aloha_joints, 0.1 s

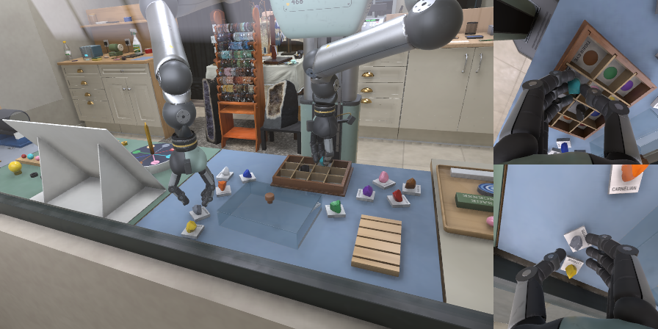R joints 83 25 -119 71 -58 3 15, 589 -211 861, 1 -1 -100, -56 83 -1, 31, tips 0 -25 145, 23 23 147, 0 24 147, -23 23 147. L joints 69 14 -117 120 -73 -34 47, 259 58 847, 1 1 -100, 86 51 2, 15, tips 0 15 144, 23 -10 145, 0 -18 147, -23 -10 145. Torso joints 858. Base. Camera 1168 245 1310, -80 -40 -45, -41 91 -9
[1.209, 0.242, -2.049, 2.093, -1.266, -0.593, 0.818, 0.12, 0.000, 0.015, 0.144, 0.023, -0.010, 0.145, 0.000, -0.018, 0.147, -0.023, -0.010, 0.145, 1.452, 0.435, -2.070, 1.241, -1.019, 0.051, 0.255, 0.25, 0.000, -0.025, 0.145, 0.023, 0.023, 0.147, 0.000, 0.024, 0.147, -0.023, 0.023, 0.147, 0.858, 0.000, 0.000, 0.000]

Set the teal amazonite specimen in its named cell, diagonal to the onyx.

[1.206, 0.247, -2.049, 2.087, -1.259, -0.589, 0.805, 0.00, 0.000, 0.013, 0.144, 0.023, -0.010, 0.145, 0.000, -0.012, 0.145, -0.023, -0.011, 0.145, 1.442, 0.431, -2.070, 1.229, -1.013, 0.051, 0.253, 0.25, 0.000, -0.025, 0.145, 0.023, 0.023, 0.146, 0.000, 0.024, 0.147, -0.023, 0.023, 0.146, 0.858, 0.000, 0.000, 0.000]
